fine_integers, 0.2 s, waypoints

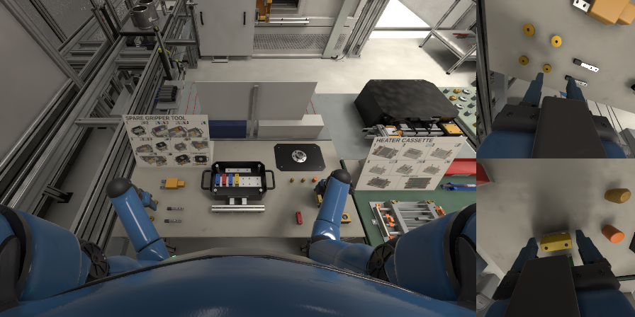R 415 -411 26, 0 0 -100, 100 -1 0, 78. L 337 399 112, 0 0 -100, 17 -98 0, 48. Base. Head 0 58. Camera 99 0 906, 53 0 -85, 0 -100 0
41460,-41055,2623,-22252,-22139,2,7793,33667,39897,11197,-31275,-2754,33,4800,0,0,0,-15,10123

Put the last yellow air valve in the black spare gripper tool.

41515,-41039,2688,-22095,-22340,24,4193,33736,39858,11204,-31316,-2616,-35,4800,30,20,6,102,10212
